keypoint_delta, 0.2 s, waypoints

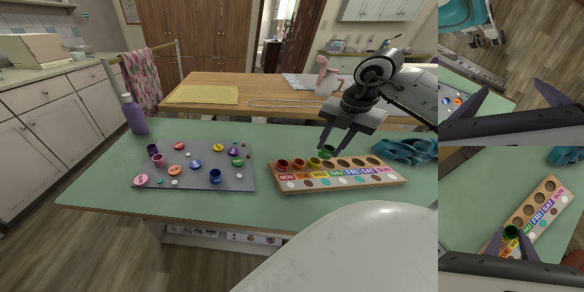R 371 326 373, 15 98 13, 63 1 -77, 39. L -392 178 39, 0 100 0, -85 0 -52, 128. Head -32 40. Camera 1361, 0 64 77, 100 0 0

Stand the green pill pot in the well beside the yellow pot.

R528511498501500495499500505 L500500500500500500500500500 E501501
